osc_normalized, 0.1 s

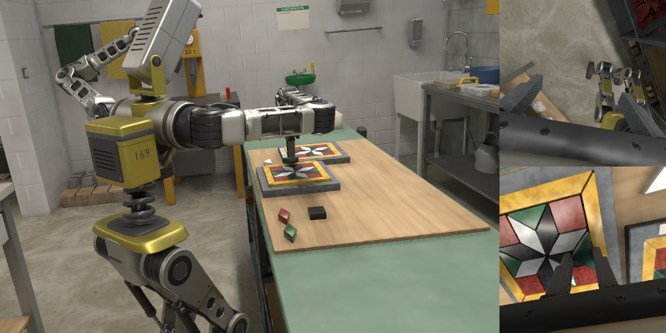R 481 -157 944, 0 0 -100, 72 70 0, 29. L 282 339 1179, 0 0 -100, 0 -100 0, 110. Base. Camera -665 -974 1368, 71 63 -31, 64 -76 -8

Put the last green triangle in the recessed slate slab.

[0.001, -0.003, -0.017, 0.000, 0.000, 0.000, 0.65, 0.000, 0.000, 0.000, 0.000, 0.000, 0.000, -1.00, 0.000, 0.000, 0.000]
